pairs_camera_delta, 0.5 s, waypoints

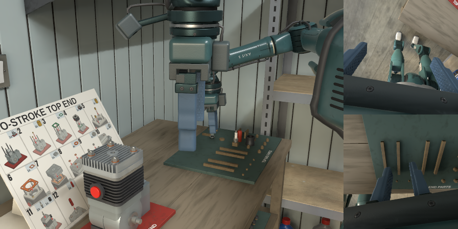R 138 44 1180, 9 96 25, 26 -27 93, 30. L 29 15 491, 0 96 29, 17 -29 94, 110. Base. Camera 516, 0 -96 -29

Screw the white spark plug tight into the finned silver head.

R: position x=+82 y=-28 z=+113 rotation rx=+0.6 ry=-40.6 rz=-7.2 | L: position x=+0 y=+0 z=+0 | base forward=+0 left=+0 turn_left=+0.0
